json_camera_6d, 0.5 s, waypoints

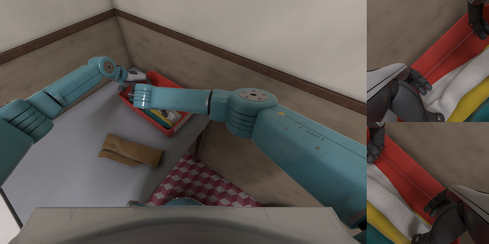R -56 -52 629, -1 51 86, 64 -66 39, 49, tips 15 15 125, 21 79 126, 4 79 126. L -195 -147 691, 4 54 84, -66 65 -38, 51, tips 16 -14 124, 21 -80 126, 4 -79 125. Base. Head 0 57. Camera 554, 0 -54 -84
{"right": {"position": [-0.056, -0.052, 0.629], "rotation": [-0.772, -0.550, 0.319, 0.635, -0.664, 0.395], "gripper": 0.049, "thumb": [0.015, 0.015, 0.125], "index": [0.021, 0.079, 0.126], "middle": [0.004, 0.079, 0.126]}, "left": {"position": [-0.195, -0.147, 0.691], "rotation": [0.750, 0.542, -0.379, -0.660, 0.646, -0.383], "gripper": 0.051, "thumb": [0.016, -0.014, 0.124], "index": [0.021, -0.080, 0.126], "middle": [0.004, -0.079, 0.125]}, "base": [0.000, 0.000, 0.000], "head": [-0.001, 1.000]}

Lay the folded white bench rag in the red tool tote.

{"right": {"position": [-0.056, -0.069, 0.613], "rotation": [-0.806, -0.515, 0.292, 0.588, -0.641, 0.493], "gripper": 0.035, "thumb": [0.015, 0.023, 0.124], "index": [0.021, 0.071, 0.126], "middle": [0.004, 0.072, 0.126]}, "left": {"position": [-0.188, -0.161, 0.672], "rotation": [0.741, 0.549, -0.387, -0.671, 0.585, -0.456], "gripper": 0.039, "thumb": [0.016, -0.020, 0.124], "index": [0.021, -0.072, 0.125], "middle": [0.004, -0.073, 0.125]}, "base": [0.000, 0.000, 0.000], "head": [0.000, 0.999]}
